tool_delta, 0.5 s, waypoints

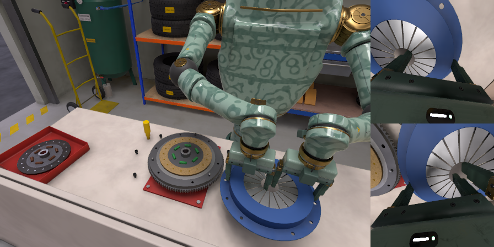R 176 501 384, 3 100 -2, 93 -4 -38, 97. L 303 500 354, -3 100 2, 93 3 -37, 97. Base. Camera 642, -1 60 80, 100 1 0

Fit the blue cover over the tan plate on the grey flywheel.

R497480486499496508473 L514473493502502508473 B500500500
